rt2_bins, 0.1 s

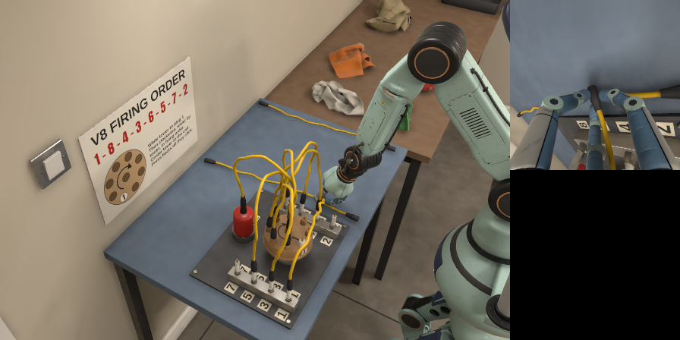R 439 -10 847, 38 -10 -92, -52 80 -30, 16, tips 0 -16 147, 13 8 148, -14 8 147. Base. Camera 113 960 1904, 37 -63 -69, -86 -52 1

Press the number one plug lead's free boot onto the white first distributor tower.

0 128 128 128 128 128 128 255 128 134 125 121 123 124 133 125 124 128 128 128
